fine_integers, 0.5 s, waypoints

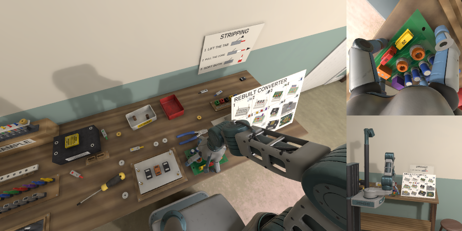R 179 352 18, 0 0 -100, -2 100 0, 112, tips 0 -65 157, 100 0 154, 0 66 157, -101 0 154. Base. Head 70 58. Camera -36 228 696, 18 50 -85, 94 -34 0
17892,35221,1793,337,-31368,-54,11157,0,-6502,15702,10014,0,15435,0,6556,15742,-10051,0,15414,0,0,0,12204,10117

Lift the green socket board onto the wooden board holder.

17889,35226,1752,334,-31357,-21,15060,0,-9237,15260,10985,0,14866,0,7876,15544,-11021,0,14845,-1,1,1,12191,10119
